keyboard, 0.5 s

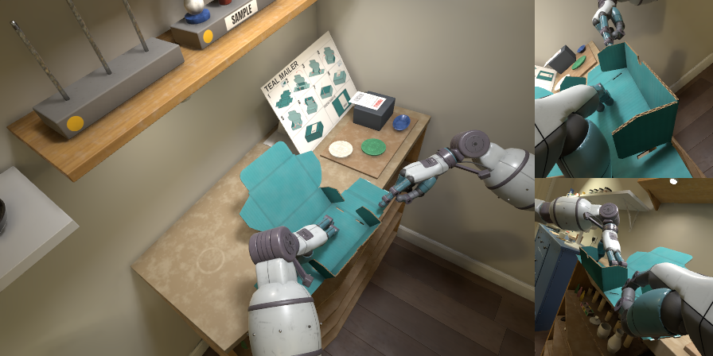R 287 854 610, -45 86 -26, -87 -49 -11, 0, tips 44 95 117, 40 136 150, 7 50 80. L 1 866 453, -5 100 6, -68 1 -74, 119, tips 21 45 130, 29 -159 130, 6 -161 131. Base. Camera 1722, -11 74 66, 99 14 0

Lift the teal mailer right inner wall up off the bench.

R> d53 f52 w45 i7 e3 j15
